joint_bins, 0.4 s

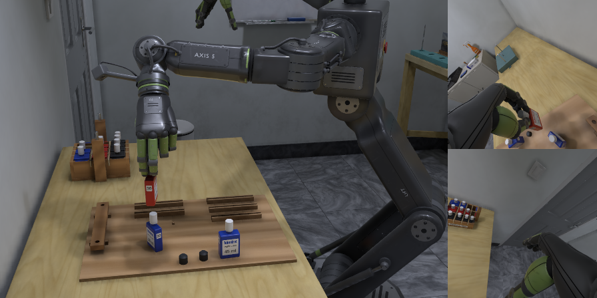R joints 116 10 -80 100 -99 100 -92, 424 52 386, 0 0 -100, 100 0 0, 96, tips 15 -12 123, 21 106 124, 4 106 125, -13 107 122, -28 104 102. L joints 67 92 -63 76 53 -101 98, 292 737 214, 1 0 -100, 48 -88 1, 8, tips 15 -37 124, 24 -59 125, 6 -60 124, -9 -40 58, -21 -39 53. Torso joints 426. Base. Camera -165 1526 611, 33 -87 -37, -93 -36 0

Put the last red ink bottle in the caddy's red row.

128 128 128 129 128 128 129 255 128 128 128 128 128 128 128 128 128 128 128 128 128 128 128 133 111 136 161 120 116 121 0 128 128 128 128 128 128 128 128 128 128 127 127 128 127 127 129 128 128 128
